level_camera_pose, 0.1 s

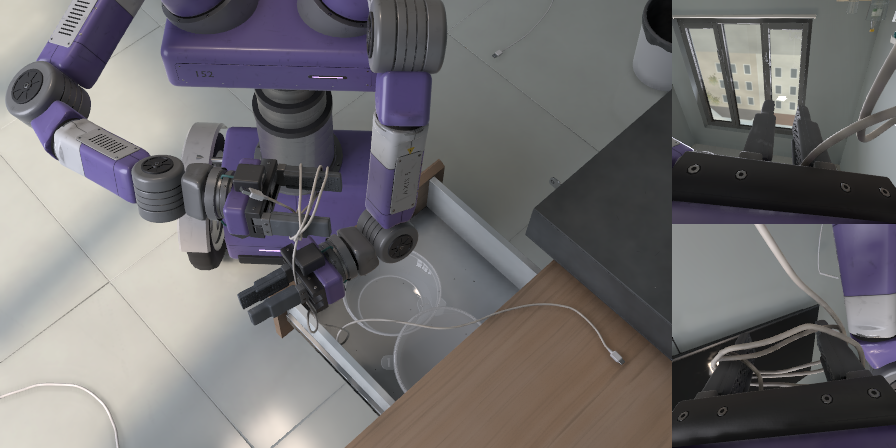R -38 984 589, 98 -8 -17, 18 18 97, 66. L -147 1147 521, -85 -1 -52, 51 -17 -84, 22. Camera 1410, -2 87 49, 100 3 0
R490746397598492483518518597066 L463787380415499448551483416022

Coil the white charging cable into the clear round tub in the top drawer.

R491746398598491484514474596066 L463786379414500449550481416022
